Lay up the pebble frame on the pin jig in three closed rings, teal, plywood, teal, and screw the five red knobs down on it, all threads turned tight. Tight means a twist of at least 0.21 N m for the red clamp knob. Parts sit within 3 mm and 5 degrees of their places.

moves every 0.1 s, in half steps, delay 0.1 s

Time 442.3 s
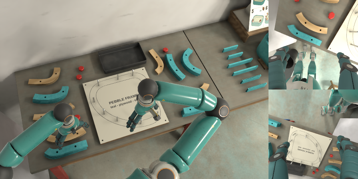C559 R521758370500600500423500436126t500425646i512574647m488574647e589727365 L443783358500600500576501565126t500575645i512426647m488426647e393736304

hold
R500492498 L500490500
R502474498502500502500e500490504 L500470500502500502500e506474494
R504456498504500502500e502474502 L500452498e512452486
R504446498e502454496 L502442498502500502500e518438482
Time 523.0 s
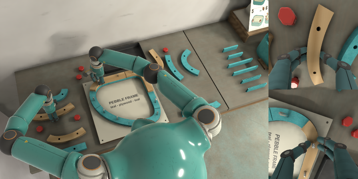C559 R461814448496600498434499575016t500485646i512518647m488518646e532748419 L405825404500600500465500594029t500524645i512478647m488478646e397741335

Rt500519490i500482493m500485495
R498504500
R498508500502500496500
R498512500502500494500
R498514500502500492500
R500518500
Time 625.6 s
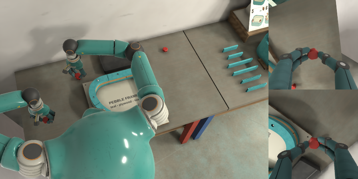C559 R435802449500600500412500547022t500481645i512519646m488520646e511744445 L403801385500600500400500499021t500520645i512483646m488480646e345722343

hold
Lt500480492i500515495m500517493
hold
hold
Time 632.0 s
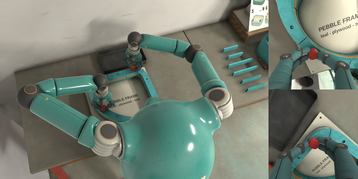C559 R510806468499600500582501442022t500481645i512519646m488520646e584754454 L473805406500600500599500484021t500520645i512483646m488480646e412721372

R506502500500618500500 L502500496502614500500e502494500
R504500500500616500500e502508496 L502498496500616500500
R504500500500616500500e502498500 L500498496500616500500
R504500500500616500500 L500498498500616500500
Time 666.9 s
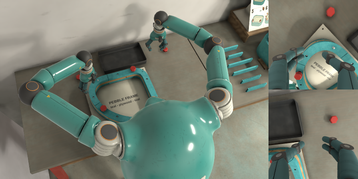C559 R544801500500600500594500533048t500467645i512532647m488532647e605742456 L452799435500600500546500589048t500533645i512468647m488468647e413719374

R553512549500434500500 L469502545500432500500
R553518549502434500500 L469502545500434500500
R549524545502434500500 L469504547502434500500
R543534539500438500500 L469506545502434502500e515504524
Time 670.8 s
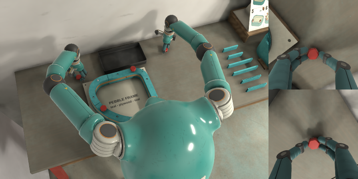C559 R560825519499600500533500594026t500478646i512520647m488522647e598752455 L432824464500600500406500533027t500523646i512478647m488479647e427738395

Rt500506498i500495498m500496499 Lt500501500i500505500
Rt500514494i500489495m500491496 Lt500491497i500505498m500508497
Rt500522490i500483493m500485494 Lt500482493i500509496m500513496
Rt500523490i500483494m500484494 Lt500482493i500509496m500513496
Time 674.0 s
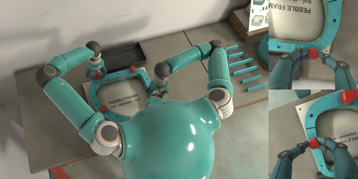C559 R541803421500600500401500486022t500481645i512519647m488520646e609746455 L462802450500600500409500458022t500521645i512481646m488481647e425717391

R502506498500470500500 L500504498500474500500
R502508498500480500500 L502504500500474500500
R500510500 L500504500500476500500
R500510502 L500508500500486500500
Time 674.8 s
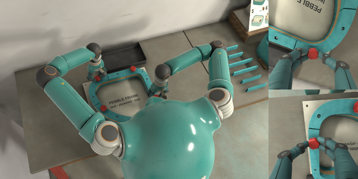C559 R542806421499600500406500465022t500480645i512519646m488520646e610747454 L462804450500600500423500436022t500521645i512481646m488481647e426718391

Lt500483494i500512496m500516494
Lt500481492i500513495m500518493
Lt500479491i500515494m500519492
R500502500500504500500 L498502500500502500500m500519493
R498502498500520500500 L498502500500518500500
R498502498500542498500 L498502500500542500500
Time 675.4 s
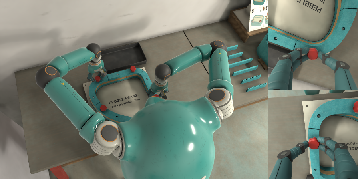C559 R542806421499600500406499466022t500480645i512519646m488520646e610747454 L462805450500600500423500436022t500520645i512482646m488481646e426718391

R498502498500574500500 L498502500500574500500e500502500
R498502498500602500500 L498502500500602500500
R498502498500614500500 L498502500500614502500
R498502498500616500500 L498502502500616502500
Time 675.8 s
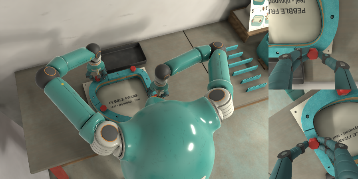C559 R542806420500600500402500518022t500480645i512518646m488520646e609749454 L462805450500600501401500484022t500520645i512482646m488481646e425719391

R498502500500616500500 L498502502498616500500
R498502500500616502500 L498502502500616500500
R498502500500616502500 L500502500500616502500
R498502500500616500500 L500502500500616502500e500502502
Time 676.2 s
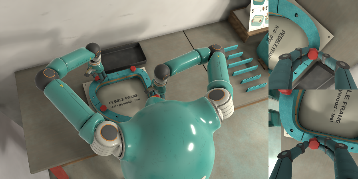C559 R541806420499600500451500587022t500481645i512519646m488520646e609753453 L462805450500600500425500566022t500520645i512482646m488481646e424721391

R498502502500616500500 L500502502500614500500
R498502502500616500500e498500502 L500502500500614500500
R500502502500616500500 L500502500500616500500
R500502502500616500500e500506498 L500502500500616500500
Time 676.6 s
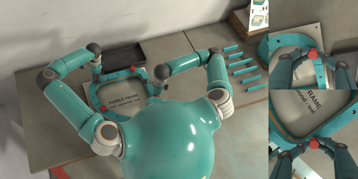C559 R541806421499600500536500593022t500481645i512519646m488520646e609756453 L462805450500600500502500600022t500520645i512482646m488481646e424723391

R500502502500616500500 L500502500502616502500
R500500502500616500500e502492502 L500502500502616502500
R502500502500614500500 L500502500500614500500
R502500502500614500500 L500500500500614500500
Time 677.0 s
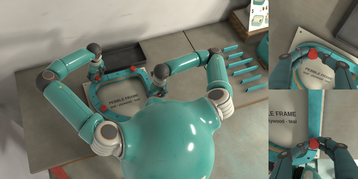C559 R541806421500600500595500532022t500480645i512519646m488520646e609756453 L462805450499600500579500562022t500520645i512482646m488481646e424725391

R502500500500616502500e504494500 L500500500500616500500e498502498
R502498500502616502500e504482504 L500500500500616500500
R502498500500614500500 L500498500500614500500
R502498500500614500500 L500498498500614500500
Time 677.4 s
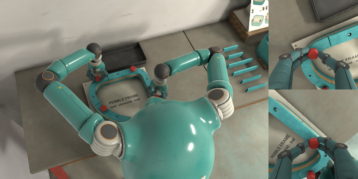C559 R541806421499600500590501457022t500480645i512518646m488520646e609756453 L462805450500600500600500490022t500520645i512482646m488481646e423725390

R502498498500616500500e502492502 L500498500500616500500
R502496498500616500500 L498496500500616500500
R502496498502616500500 L498496500502614500500
R502496498502616502500e500512496 L498496500502614500500e498498498
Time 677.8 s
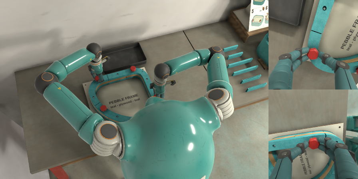C559 R541806421500600500525500403022t500480645i512518647m488520646e610756453 L462805450500600500556500417022t500521645i512482646m488481646e423727390

R502496498500614502500 L498496500500616500500
R502496498500606500500 L498496500500608500500
R500496498500566500500 L500496500500566500500
R500496498500524500500 L500496500500524500500
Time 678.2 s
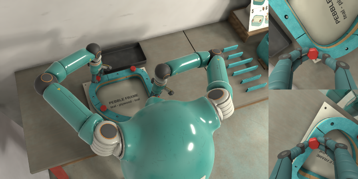C559 R542806421500600500435500424022t500480645i512519647m488520646e610760451 L462805450500600500464500407022t500520645i512482646m488481647e422728389

hold
hold
L500500498500500500500
hold
Lt500480492i500514495m500520492
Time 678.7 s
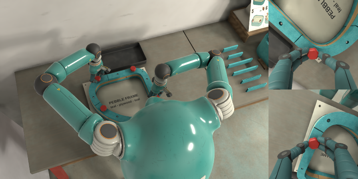C559 R542806421500600500427499431022t500480645i512519647m488520646e610761451 L462805450500600500454500411022t500520645i512482646m488481647e422728389

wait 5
Rt500520492i500484494 Lt500481492i500513495m500519492
R500496500502498500500t500510497i500492498m500492498 L500498500500498500500t500491497i500507498m500509497
R500496500502494500500t500499500i500501500m500501500 L498496500500494500500t500501500i500499500m500500501
R500496500500486500500t500499500i500502500m500502500 L498496500500484500500t500501500i500498500m500498500
R500498502500472500500t500498500i500503500m500503500 L498496500500470500500t500502500i500497500m500498500
R500498502500436498500t500497500i500503500m500503500 L500498500500436500500t500503500i500497500m500497499
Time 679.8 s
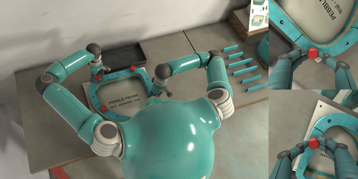C559 R542805421499600500431500427026t500478646i512521647m488522647e610760451 L462805450500600500460500408026t500522646i512480647m488479647e422728389

R498500500500402498500t500495500i500505500m500505500 L502500500500402500500t500505500i500495500m500495500
R498500500498388500500 L502502500500388500500m500496500
R498500500498384500500m500501500 L502500500500384500500t500502500e502492502
R498500500500384500500 L502500500500384500500
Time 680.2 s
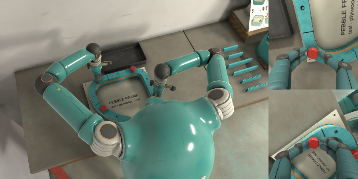C559 R541805421500600500489500401035t500474646i512525647m488526647e610757452 L462805450500600500524500403034t500527646i512475647m488475647e422728390

R498500500500384500500 L500500500500384500500
R498500500500384500500e498476506 L500500500500384500500
R498500500500384500500 L500500502500384500500e504490502
R498500498500384500500 L502500502500384500500
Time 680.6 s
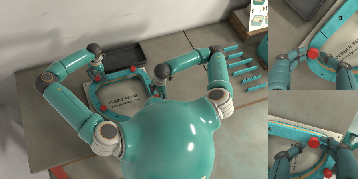C559 R541806421500600500570500429036t500473646i512527647m488526647e609753454 L462805450500600500590500457036t500527646i512474647m488474647e423727390

R500500498500386500500 L500498502500384500500
R500500498500386500500 L500500502502384500500
R500498498500384500500 L500500502502384500500e502492500
R500500498500384498500 L498500500500384498500
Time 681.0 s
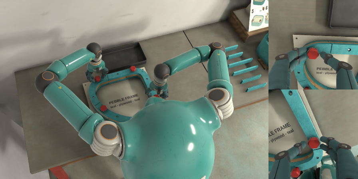C559 R541806421499600500600501508036t500473646i512527647m488526647e609749454 L462805450499600500591501542036t500527646i512474647m488474647e423726391

R500500500500384500500 L498500500500384498500
R500500498500384500500 L498502500500384500500
R500498498500384500500e498478504 L498500502500384500500e504488504
R500500500500384500500 L498498500500384500500
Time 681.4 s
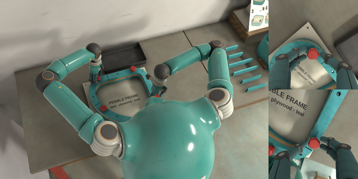C559 R541806420500600500556500583036t500473646i512527647m488526647e608746455 L462805450500600500524500597036t500527646i512474647m488474647e424725390

R502500500500384498500 L498498500500384500500
R502500500500384500500 L500500498500384500500
R502500500500384500500 L500500498500384500500
R502500500500386500500 L498500498500384498500e502488500
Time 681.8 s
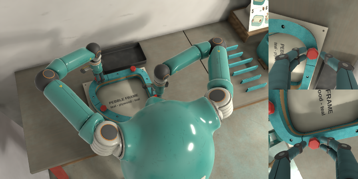C559 R541806420500600500472500596036t500473646i512527647m488526647e608742455 L462805450500600500440500580036t500527646i512474647m488474647e424722391

R502500500500386498500 L498500500500384498500
R502500502500384498500e498480502 L500500498500384500500
R500500502500384500500 L500500498500384500500
R500500502500384500500 L500498500500384500500
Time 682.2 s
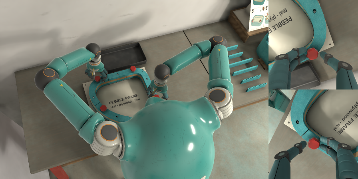C559 R542806420500600500408500540036t500473646i512527647m488526647e608739456 L461805450500600500400500505036t500527646i512474647m488474647e425720391

R500500502500392498500 L500500498500392500500
R500500502500434500500 L502500500500432500500e504490502
R500500500500476500500 L500500500
hold
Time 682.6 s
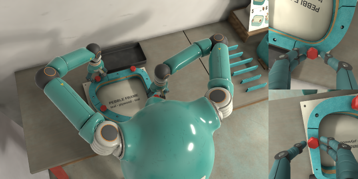C559 R542806421499600500405500469036t500473646i512527647m488526647e608737456 L462805450499600500422500437036t500527646i512474647m488474647e425719391

hold
R500500498500502500500t500505500i500494500m500495500 Lt500496500i500504500m500505500
R500500500500504500500t500506500 L500500500500502500500t500495500i500505500m500506500
R500500500500506500500t500506500i500494500m500495500 L500500500500506500500t500495500i500505500m500506500
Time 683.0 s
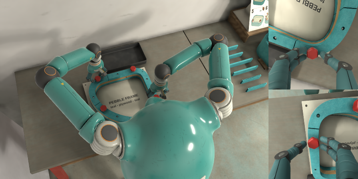C559 R542806421500600500406500467034t500474646i512526647m488525647e608737456 L461805450499600500423500436035t500527646i512475647m488475647e425718391

R500500500500512500500t500506500i500493500m500495500 L500500500500512500500t500495500i500505500m500506500
R500500498500528500500t500501500i500493500m500495500 L500500500500528500500t500495500i500505500m500501500
R500500498500550500500t500506498i500496498m500496499e500500500 L498500500500550500500t500496499i500503499m500504499
R500500498500578500500t500514495i500491496m500491497 L498502500500578500500t500489495i500509497m500510496
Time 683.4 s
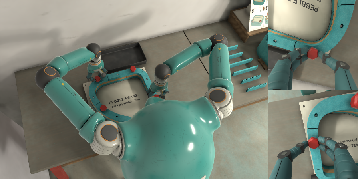C559 R542806421500600500402500479025t500478647i512520648m488520647e608737456 L462805450500600500416500445025t500522646i512479647m488480647e425719391

R500500498500600500500t500522491i500486494m500485494 L500502500500600500500t500482492i500515495m500517494
R498500498500610502500t500523490i500484494m500483494 L500500500500610500500t500480491i500517494m500518493
R498500498500612502500t500523490i500483493m500482493 L500500500500614500500t500480491m500518493
R498500498500612502500 L500500500500614502500e500504502
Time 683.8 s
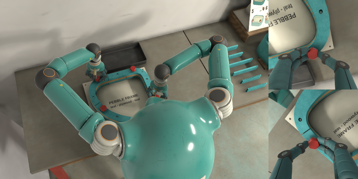C559 R542806420500600500412500547022t500480646i512519647m488520647e608740456 L462805450500600500401500512022t500520645i512480646m488481647e424721391

R498500500500612500500e500508498 L500500500500614502500
R498500500500614500500 L500500500500614500500
R498500500500614500500 L500500500500614500500
R498500500500612502500 L500500500500614502500
